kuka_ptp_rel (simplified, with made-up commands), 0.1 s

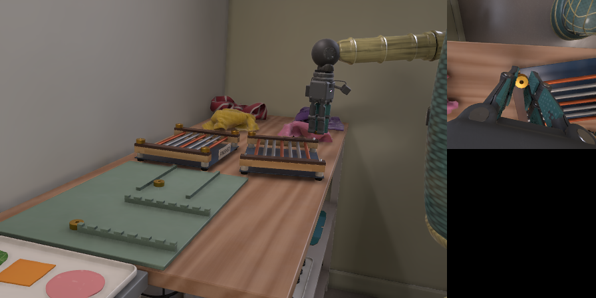R joints 151 87 23 120 -90 -83 -145, 546 -522 97, 0 2 -100, 6 100 1, 22. Torso joints 674. Base. Camera 147 862 366, 46 -86 -24, -88 -48 5

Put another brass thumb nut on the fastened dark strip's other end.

PTP_REL {A1 0.07, A2 0.31, A3 -0.03, A4 0.09, A5 -0.25, A6 -0.17, A7 -0.24}
GRIP(14.7)
